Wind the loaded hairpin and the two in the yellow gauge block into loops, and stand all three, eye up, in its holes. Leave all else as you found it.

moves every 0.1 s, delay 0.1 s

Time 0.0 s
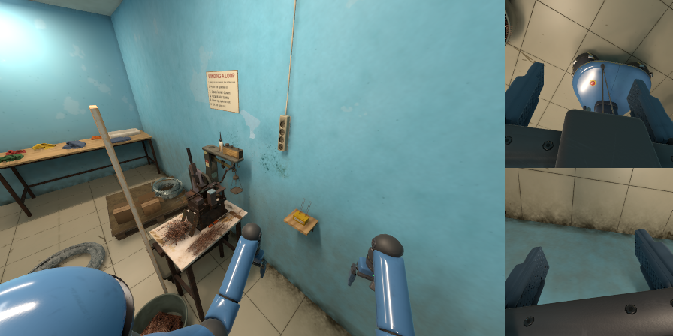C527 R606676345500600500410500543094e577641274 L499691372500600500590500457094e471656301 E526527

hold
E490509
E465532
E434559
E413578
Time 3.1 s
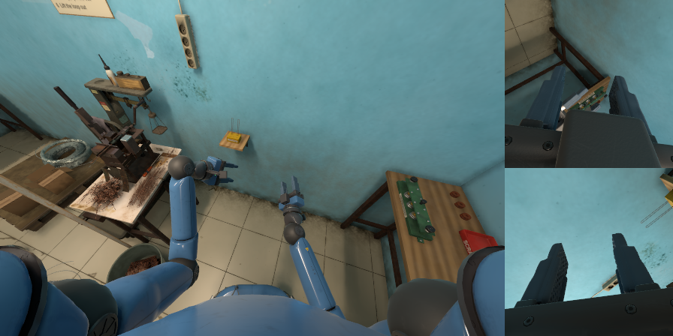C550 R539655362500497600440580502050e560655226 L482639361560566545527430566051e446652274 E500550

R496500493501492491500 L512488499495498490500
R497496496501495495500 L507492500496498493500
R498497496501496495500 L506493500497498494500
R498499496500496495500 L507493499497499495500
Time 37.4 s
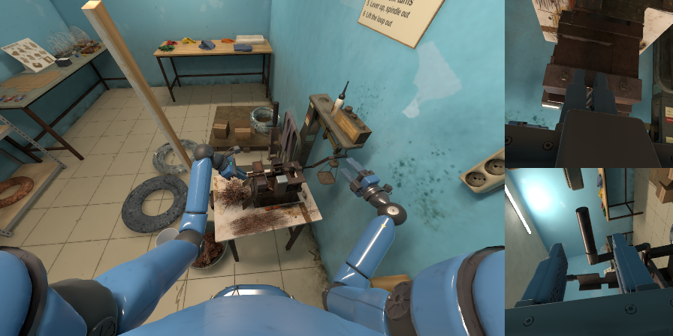C551 R596636369471505596501600495050e563656256 L491661371564576511482500598011e449645290 E500550

R480506496498499500500 L498481484502500495500
R473509494497498500500 L496483473503502495500
R466511493497498500500 L494487466505503497500
R462513492497498499500 L492494468511506501500
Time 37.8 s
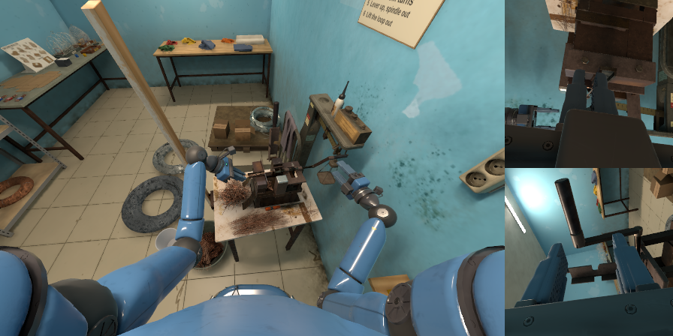C551 R586639367469508595501600491050e559657251 L490654362569571513484497599011e448648285 E500550

R460514491497497499500 L491500474517510505500
R460514489496496499500 L489505481522513510500
R460513488496496499500 L488508487525516513500
R461513486497496499500 L488510489525517515500
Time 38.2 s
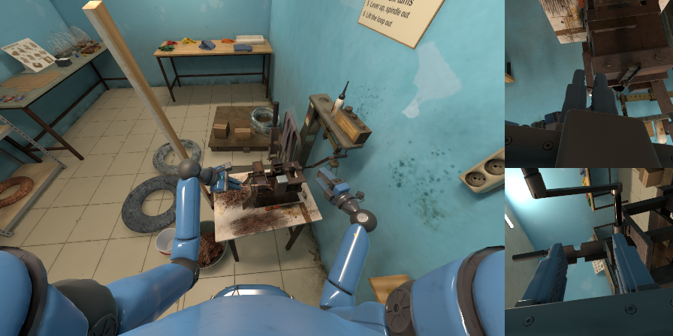C550 R568645363465514593503599486050e552657242 L485654352564573523501469595011e447653272 E500550

R462512484497496499500 L487510489524518516500
R462511482496496499500 L487509488523519517500
R462510480497496498500 L487509488522519518500
R462509478497495498500 L487509488521520518500
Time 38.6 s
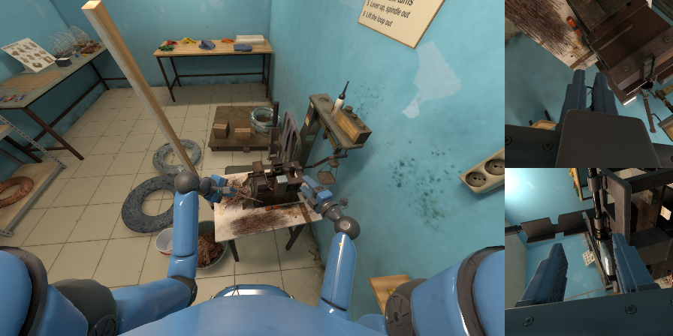C551 R551651356460520590506598481050e548656231 L480658347553578534537443573011e447656261 E500550

R464509477497495498500 L487509487519520519500
R469508479498495497500 L487510488518520521500
R474506483498495498500 L487510488517522522500
R482504488498496499500 L487509487515523522500
